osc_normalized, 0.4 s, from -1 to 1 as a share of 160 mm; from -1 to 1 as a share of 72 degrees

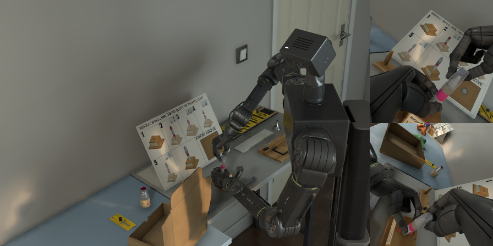R 363 -280 125, 3 -4 -100, 92 40 2, 0, tips 10 33 104, 20 45 106, 4 38 104, -8 36 47, -18 35 42. L 362 -272 69, -11 -97 -23, -99 11 0, 11, tips 12 -24 105, 19 -48 104, 5 -48 104, -9 -36 47, -18 -35 42. Base. Camera 313 1411 1245, 10 -87 -49, -100 -8 -6

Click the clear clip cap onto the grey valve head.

[0.000, 0.000, 0.000, 0.000, 0.000, 0.000, 1.00, 0.000, 0.000, 0.000, 0.000, 0.000, 0.000, 0.000, 0.000, 0.000, 0.000, 0.000, 0.000, 0.000, 0.000, 0.000, 0.000, 0.000, 0.000, 0.000, 0.000, 0.000, 1.00, 0.000, 0.000, 0.000, 0.000, 0.000, 0.000, 0.000, 0.000, 0.000, 0.000, 0.000, 0.000, 0.000, 0.000, 0.000, 0.000, 0.000, 0.000]
